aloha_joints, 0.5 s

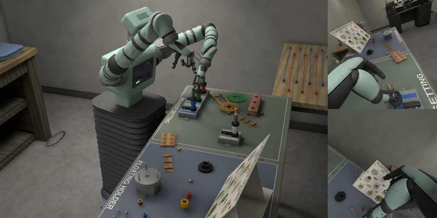R joints 121 63 -59 50 123 -122 56, 579 -330 1366, 0 0 -100, 100 0 0, 61, tips 13 -11 103, 13 89 104, 5 37 63. L joints 99 77 -81 123 135 -50 24, 385 80 1080, -35 -24 -91, -58 82 0, 19, tips 13 -17 105, 13 -62 105, 5 -36 62. Torso joints 246. Base. Camera 1306 -1490 1952, -51 71 -49, 82 57 -3
[1.730, 1.336, -1.405, 2.141, 2.362, -0.866, 0.421, 0.24, 0.013, -0.017, 0.105, 0.013, -0.062, 0.105, 0.005, -0.036, 0.062, 2.104, 1.100, -1.023, 0.879, 2.152, -2.136, 0.983, 0.75, 0.013, -0.011, 0.103, 0.013, 0.089, 0.104, 0.005, 0.037, 0.063, 0.246, 0.000, 0.000, 0.000]

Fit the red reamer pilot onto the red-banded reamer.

[1.849, 1.544, -1.397, 2.178, 2.326, -0.980, 0.622, 0.24, 0.013, -0.017, 0.105, 0.013, -0.062, 0.105, 0.005, -0.036, 0.062, 2.104, 1.100, -1.023, 0.879, 2.152, -2.136, 0.983, 0.75, 0.013, -0.010, 0.103, 0.013, 0.089, 0.104, 0.005, 0.037, 0.062, 0.246, 0.000, 0.000, 0.000]
